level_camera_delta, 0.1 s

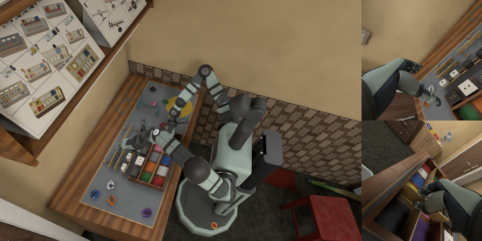R 52 1168 666, 2 100 -8, -32 -7 -95, 5, tips 13 29 103, 20 47 106, 7 47 104, -9 37 47. L -157 966 496, 0 100 0, 98 0 -21, 81, tips 13 10 103, 18 -89 104, 3 -89 105, -11 -90 102. Base. Camera 1224, 8 81 58, 99 -10 0

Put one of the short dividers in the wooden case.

R500491500503497502511t500494501i500507500m500505501r500498506 L500500499 B500500500
